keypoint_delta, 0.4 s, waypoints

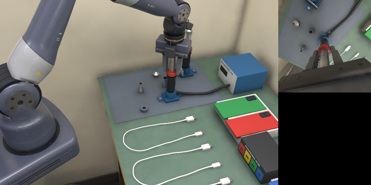R 101 627 844, 0 100 0, 92 0 -39, 37. Base. Camera 760, -2 66 76, 100 2 0

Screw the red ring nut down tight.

R500500501491499505507499493 B500500500
